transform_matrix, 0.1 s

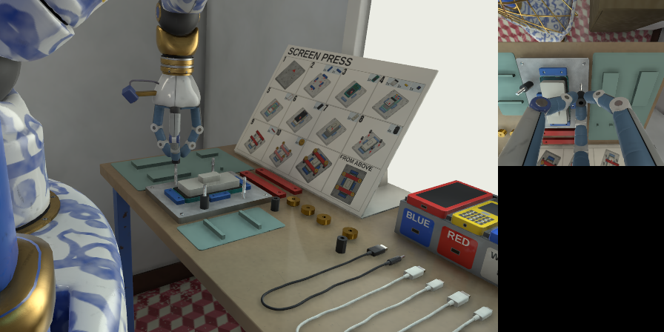R 363 -272 81, 0 1 -100, 97 -26 0, 11, tips 0 -14 146, 12 7 146, -12 7 147. Base. Camera -441 -117 359, 88 -33 -35, -33 -94 6
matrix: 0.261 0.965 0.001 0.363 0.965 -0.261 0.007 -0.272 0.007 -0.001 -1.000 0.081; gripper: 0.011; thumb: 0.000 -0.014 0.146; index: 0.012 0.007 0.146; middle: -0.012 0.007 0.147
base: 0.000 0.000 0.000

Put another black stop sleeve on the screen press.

matrix: 0.261 0.965 0.001 0.363 0.965 -0.261 0.007 -0.272 0.007 -0.001 -1.000 0.073; gripper: 0.000; thumb: 0.000 -0.009 0.144; index: 0.006 0.004 0.144; middle: -0.007 0.004 0.144
